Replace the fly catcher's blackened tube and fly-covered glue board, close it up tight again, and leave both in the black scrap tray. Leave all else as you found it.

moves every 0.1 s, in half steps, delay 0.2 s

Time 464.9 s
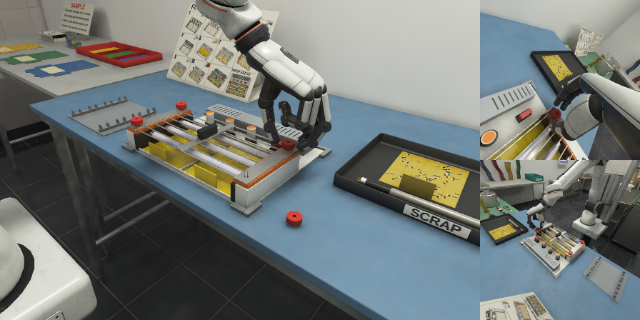C531 R526574399498600498599501484035t521539676i534595678m509595678r486557594l469556585e425465338

R501496497504454500500
R501496497504462500500
R499498498504468500500
R499498498503472501500
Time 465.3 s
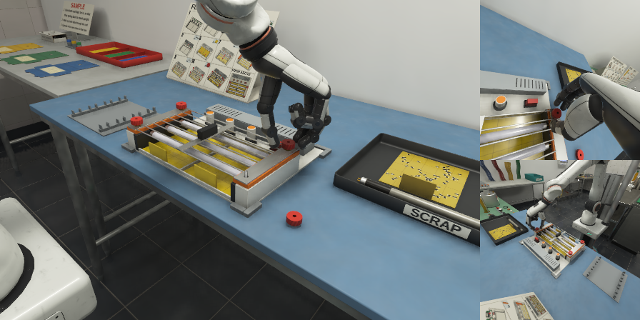C531 R526574398499600498596502529035t521539676i534595678m509595678r486557594l469556585e421463332

R499498498503474501500
R501498497503474501500
R501498497503474501500
R500498500503472501500
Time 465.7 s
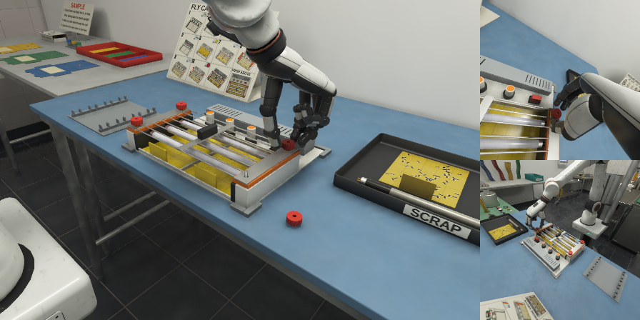C531 R526574398499600498586501551035t521539676i534595678m509595678r486557594l469556585e421463331

R500498500503470501500
R500500500503466501500
R500500500503462501500
R500498500502456504500
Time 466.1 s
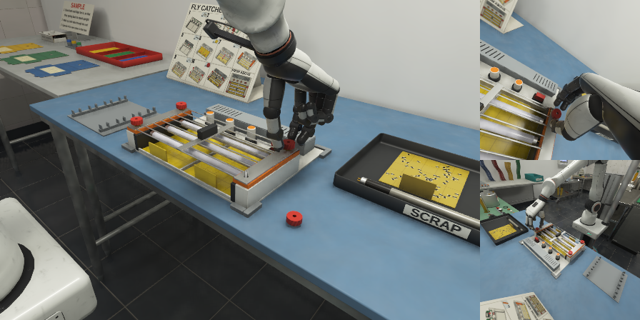C531 R526574398500600498573501568035t521539676i534595678m509595678r486557594l469556585e423463331

R499498498502450504500
R502498499504440503500
R502498499504432503500
R502500499502426504500
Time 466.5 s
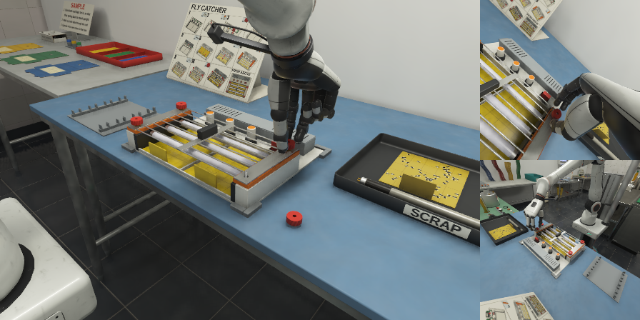C531 R526574398500600498546502589035t521539676i534595678m509595678r486557594l469556585e429465332

R499500498502418504500
R499502498500412504500
R502504499500408504500
R501506502500412504500
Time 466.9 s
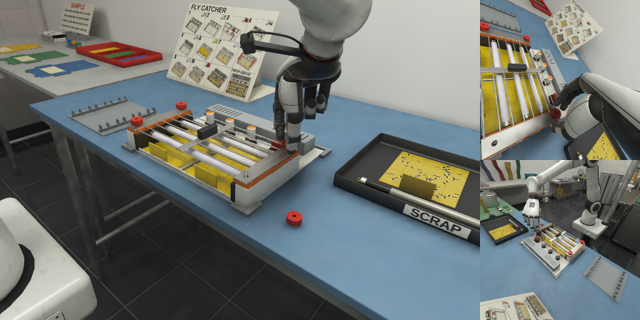C531 R526574398502600499490501600035t521539676i534595678m509595678r486557594l469556585e444470335

R500504500498418505500
R500504500497438504500
R498502501497458504500
R497500499497480504500
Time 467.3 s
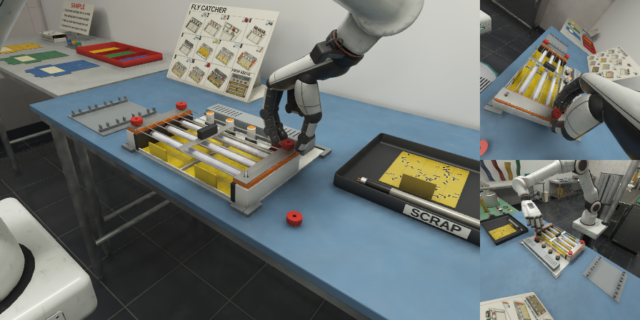C531 R527575398502600501430501572035t521539676i534595678m509595678r486557594l469556585e460481342

hold
hold
R499500498498500501500i499500500
hold
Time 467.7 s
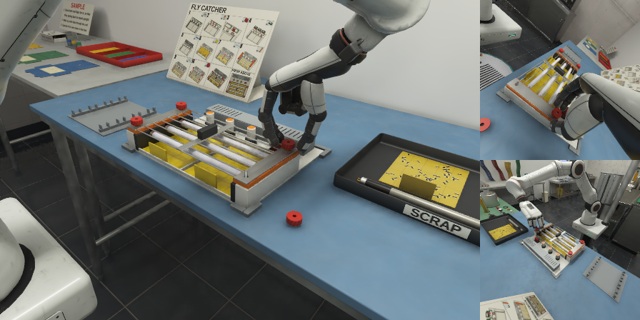C531 R527575398501600501418501557035t521539676i534595678m509595678r486557594l469556585e464486346

Rt500501500i500498500m500498500
Rt500507500i500492500m500492500
Rt500511500i500488500m500488500
R497500499t500510500i500488500m500488500
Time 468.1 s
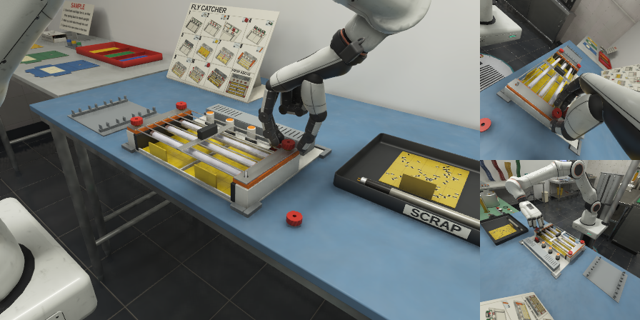C531 R527575398501600500418501557034t521539676i533594678m509594678r486557594l469556585e464486346

Rt500502501i500499500m500495500
Rt501506498i499496498m500498498r500500499l501500499
Rt502515495i498493497m499495496r500500496l501500496
Rt503523492i498488496m499491495
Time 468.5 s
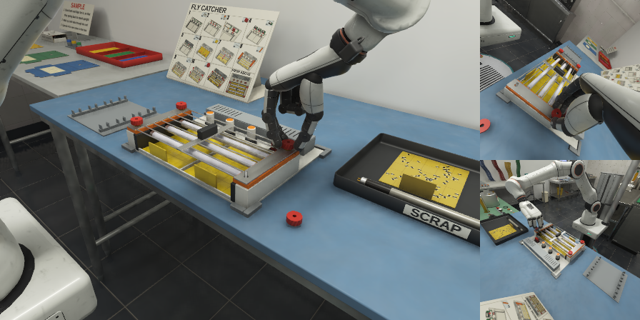C531 R527575399500600500418500557019t521544677i534586679m509584679r486557594l469556585e464486346

R499500498500502500500t503522493r500500496l501501496
R499500498500516500500t503522493i498487496m500490496r500500496l501501496
R496500497499536498500r500501496
R496500497499558498500r500501496l500501497
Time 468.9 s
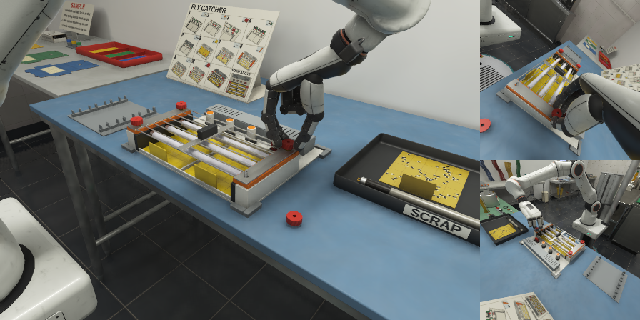C531 R527575398500600500418500557017t521547676i534586678m509584677r486557590l470556581e464486346

R496500497501576497500r500501496l500501497
R496500497501584497500
R496500497501588497500r500501496l500501497
R496500497503588496500
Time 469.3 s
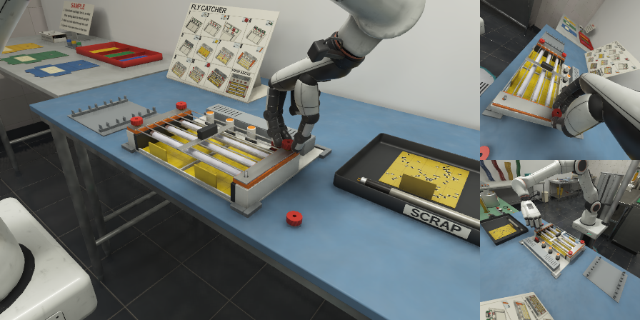C531 R527575398499600498447501585017t520546676i534585678m509584677r486558585l470558576e457479341

R495500498502584495500
R495500498500578496500m499491497r499502498l500501499
R496500497500570496500
R496500497500562496500
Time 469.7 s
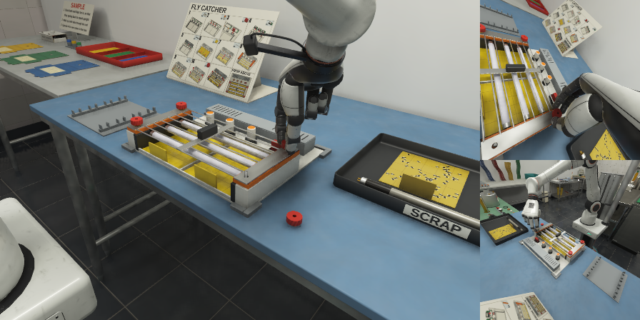C531 R527575398499600499509501600017t520546676i534584678m509584677r486558581l469559573e441469334

R495500498498554496500
R496500500499546498500t506523493i498489497m500491496r500501499
R496500500499542498500
R496500500499536498500
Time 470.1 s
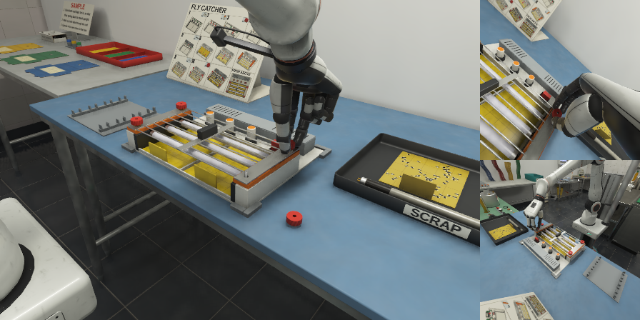C531 R527575398499600500554501584017t520546676i534585678m508584678r486560580l469560573e429465332

R496500500499532498500
R496500500497530499500
R496500500497526499500
R496502500499524498500
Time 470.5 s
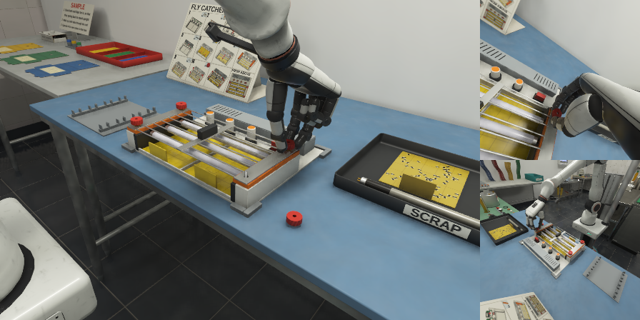C531 R527575398499600500576501565017t521546676i534585679m509584678r486561579l469560572e424464331

R496500500499524498500
R496500500497526499500
R498502501498526501500
R498500501498528501500
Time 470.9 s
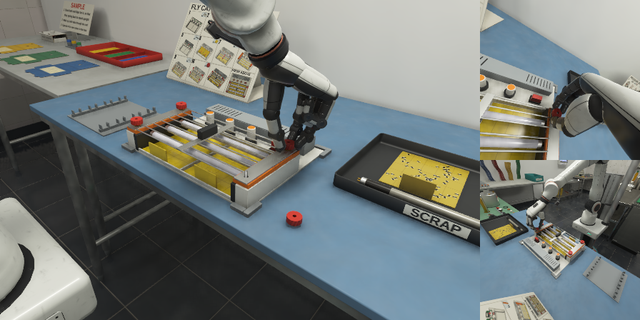C531 R526575398500600500587500550017t521547676i534585679m509584678r486561579l469560572e421463331

R496500500497532499500
R496500502497536499500
R498500501498542501500i497487495
R498500501500556500500
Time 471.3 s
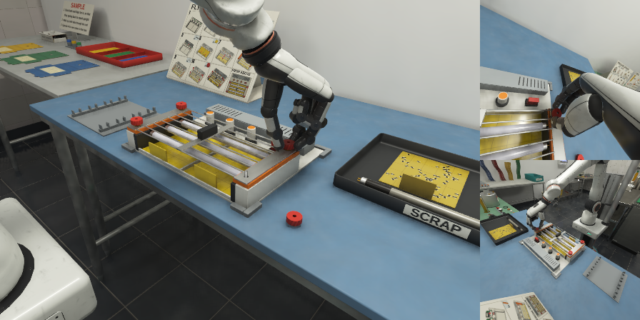C531 R526575398499600500595501530017t521547676i534585679m509584678r486561579l469560572e421463332

R498500501499568498500
R498500501497578499500
R501500502496586500500
R501498502496590500500
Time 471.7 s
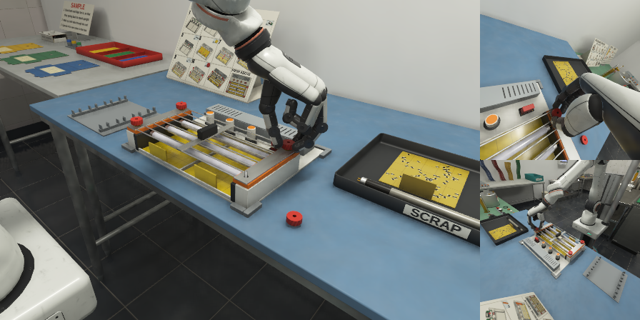C531 R526575398499600501599501490017t521547676i534586678m509584678r486561579l469560572e423464336

R501498502497592499500
R501498502498592501500
R502498499498594501500
R502498499498596501500
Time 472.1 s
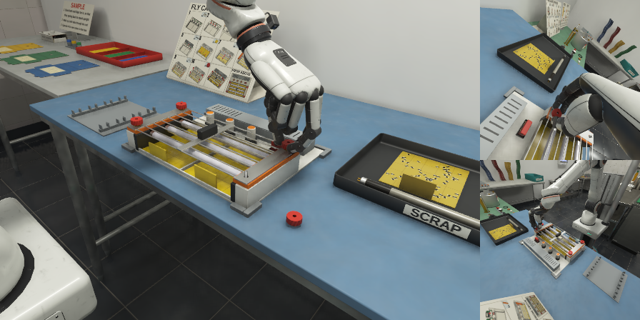C531 R526575398500600501571501429017t521546676i534585678m509584678r486561579l469560572e433470349

R502498499498598501500
R502498499499600503500
R501498497501600502500t509522493
R501498497500604500500
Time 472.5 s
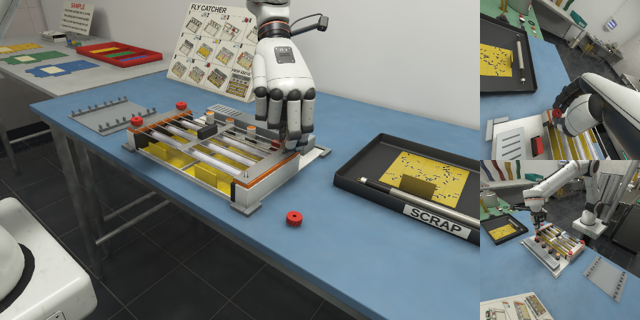C531 R526575399501600500506500400017t517547676i534584678m509585678r486561579l469560572e448481362

R499498498500602500500t511522492i498489496m499488495
R501498497503598501500
R501498497503594501500t514522493
R499498498503570501500
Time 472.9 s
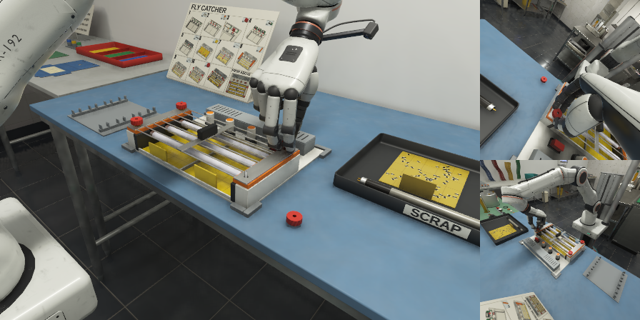C531 R526575399501600499436500423016t515547676i534584678m509585678r486561579l469560572e462495365

R496498500503546501500
R498498501500490500500t515522494i497493498m499485494
R498498501
hold
